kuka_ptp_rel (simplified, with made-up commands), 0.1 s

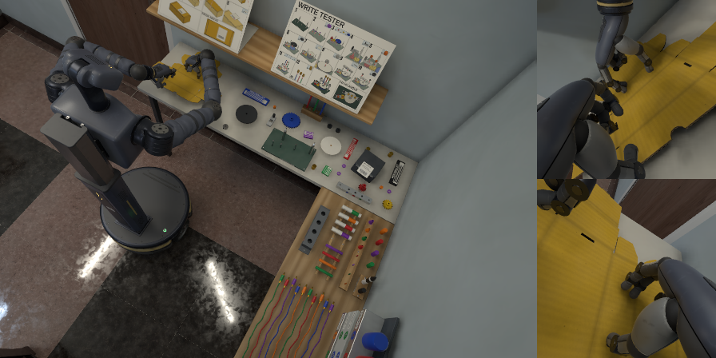R joints 64 12 -61 57 80 -65 -42, 638 0 817, 1 -1 -100, 27 96 0, 56, tips 14 12 124, 24 85 125, 6 81 125, -10 41 65, -21 39 58. L joints 70 37 -89 125 23 -79 80, 492 54 862, 20 -4 -98, -96 21 -20, 24, tips 17 -20 106, 16 -75 107, 6 -44 74, -10 -40 66, -22 -39 60. Torso joints 631. Base. Camera -424 -790 2324, 42 9 -90, 44 -89 12

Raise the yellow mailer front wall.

R: PTP_REL {A1 -0.01, A2 0.02, A3 -0.01, A4 0.06, A5 -0.02, A6 0.01, A7 0.05}
R: GRIP(56.1)
L: PTP_REL {A1 -2.34, A2 0.18, A3 -1.37, A4 0.07, A5 -4.87, A6 0.52, A7 1.50}
L: GRIP(26.1)
L: SET_thumb({thumb_x -0.6, thumb_y 1.4, thumb_z 0.6})
